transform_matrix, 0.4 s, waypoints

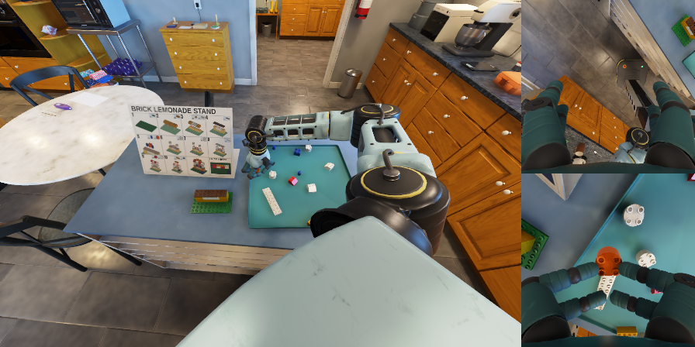R 440 -331 81, 0 -1 -100, -4 -100 1, 20, tips 19 -17 109, 19 19 109, -19 10 104, -19 -10 105. L 355 353 565, 0 0 -100, 0 -100 0, 112, tips 19 66 131, 19 -66 131, -19 -66 131, -19 66 131. Base. Head -41 52. Camera 109 -50 646, 46 -40 -79, -66 -75 0
right matrix: 0.999 -0.038 -0.003 0.440 -0.038 -0.999 -0.005 -0.331 -0.003 0.005 -1.000 0.081; gripper: 0.020; thumb: 0.019 -0.017 0.109; index: 0.019 0.019 0.109; middle: -0.019 0.010 0.104; ring: -0.019 -0.010 0.105
left matrix: 1.000 0.000 -0.002 0.355 0.000 -1.000 0.001 0.353 -0.002 -0.001 -1.000 0.565; gripper: 0.112; thumb: 0.019 0.066 0.131; index: 0.019 -0.066 0.131; middle: -0.019 -0.066 0.131; ring: -0.019 0.066 0.131
base: 0.000 0.000 0.000
head: -0.722 0.915

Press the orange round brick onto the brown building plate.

right matrix: 0.868 0.497 -0.002 0.478 0.497 -0.868 -0.003 -0.211 -0.003 0.001 -1.000 0.086; gripper: 0.005; thumb: 0.019 -0.011 0.105; index: 0.019 0.010 0.104; middle: -0.019 0.009 0.104; ring: -0.019 -0.010 0.104
left matrix: 1.000 0.000 -0.003 0.355 0.000 -1.000 -0.001 0.354 -0.003 0.001 -1.000 0.565
head: -0.719 0.915
